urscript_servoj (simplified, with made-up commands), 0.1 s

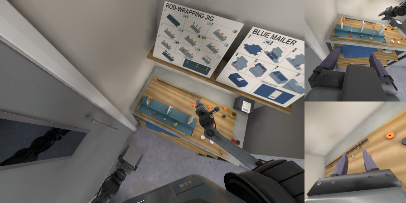R joints -30 38 -15 102 33 -33 -99, 379 -467 151, 70 -41 -58, -71 -51 -49, 46. L joints -52 31 -15 120 -16 4 -2, 201 103 201, 60 -68 -42, -75 -66 0, 94. Torso joints 650. Base. Camera 213 -17 957, 34 -11 -93, -31 -95 0
right: servoj([-0.5221, 0.6551, -0.2585, 1.7874, 0.5701, -0.5687, -1.7277])
right: rq_move(129)
left: servoj([-0.9034, 0.5473, -0.2667, 2.0897, -0.2788, 0.0652, -0.0342])
left: rq_move(0)
set_torso([0.650])
set_base([0.000, 0.000, 0.0000])

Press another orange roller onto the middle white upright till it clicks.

right: servoj([-0.5350, 0.7341, -0.2451, 1.6938, 0.5478, -0.5591, -1.7686])
left: servoj([-0.9037, 0.5464, -0.2673, 2.0898, -0.2780, 0.0647, -0.0351])
set_base([0.000, 0.000, -0.0002])
